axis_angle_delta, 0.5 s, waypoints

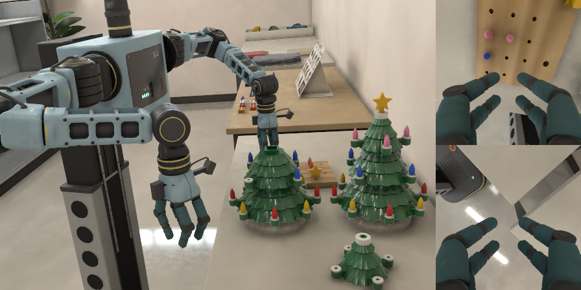R 344 -366 965, 0 0 -100, 87 -50 0, 27, tips 19 -22 131, 19 21 131, -19 21 130, -19 -21 130. L 344 350 870, 0 -1 -100, 41 -91 1, 22, tips 18 19 131, 19 -19 131, -19 -19 131, -19 18 131. Base. Camera 688 -1044 1406, -33 88 -33, 94 32 -9

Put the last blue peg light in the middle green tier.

right position: 0.0 0.0 0.0; gripper: 2.7; index: 0.0 0.0 0.0; middle: 0.0 0.0 0.0; ring: 0.0 0.0 0.0
left position: -0.6 4.5 -3.6; rotation: 0.59 -0.25 0.77 0.7; gripper: 2.3; thumb: 0.0 0.0 0.0; index: 0.0 0.0 0.0; middle: 0.0 0.1 -0.1; ring: 0.0 0.0 0.0
base: 0.0 0.0 0.0
